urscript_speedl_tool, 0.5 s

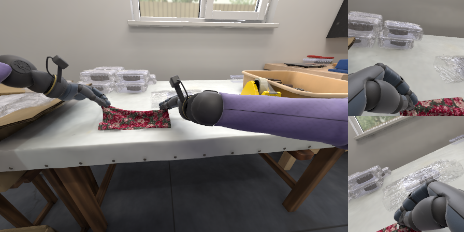R -35 175 401, -81 45 38, 43 1 90, 0, tips 18 40 105, 26 41 107, 7 41 107. L -242 170 411, 72 70 5, 20 -14 -97, 0, tips 17 -40 106, 26 -41 107, 7 -41 107. Head -6 27. Camera 988, 0 47 89, 100 0 0

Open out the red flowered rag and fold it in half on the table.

speedl(in_tool([0.000, 0.000, 0.000, 0.00, 0.00, 0.00]), a=5) # right
rq_move(255) # right
set_thumb([0.000, 0.000, 0.000]) # right
set_index([0.000, 0.000, 0.000]) # right
set_middle([0.000, 0.000, 0.000]) # right
speedl(in_tool([0.003, 0.003, -0.001, 0.20, -0.06, -0.20]), a=5) # left
rq_move(255) # left
set_thumb([0.000, 0.000, 0.000]) # left
set_index([0.000, 0.000, 0.000]) # left
set_middle([0.000, 0.000, 0.000]) # left
set_head([0.00, 0.00])
